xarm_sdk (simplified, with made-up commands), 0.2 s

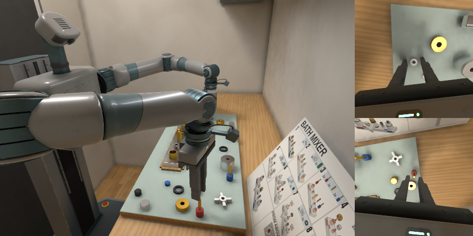R 635 -245 114, 0 0 -100, -26 -97 0, 26. L 593 437 37, 0 0 -100, 26 -97 0, 41. Base. Camera 713 -698 556, -25 87 -42, 97 25 -5
right.set_servo_cartesian([635.0, -244.8, 114.4, 179.9, 0.0, -14.8])
right.set_gripper_position(175)
left.set_servo_cartesian([592.8, 437.4, 36.7, 179.9, 0.1, 14.8])
left.set_gripper_position(274)
base.move(0.0, 0.0, 0.0)

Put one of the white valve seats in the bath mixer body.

right.set_servo_cartesian([635.1, -244.8, 114.4, 179.9, 0.0, -14.8])
left.set_servo_cartesian([592.8, 437.9, 36.5, 179.8, 0.1, 14.8])
left.set_gripper_position(121)
